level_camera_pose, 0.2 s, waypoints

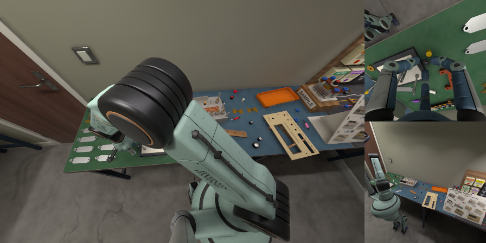R -274 639 202, 2 100 -1, -67 2 74, 28, tips 0 -22 147, 19 11 146, -19 11 147. Base. Head -5 60. Camera 713, 0 87 50, 100 0 0
R432660300502600499433502574028t500500500i500500500m500500500 B500500500 E500500

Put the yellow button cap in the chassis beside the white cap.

R431663300501600499434501575028i501500501 E499499
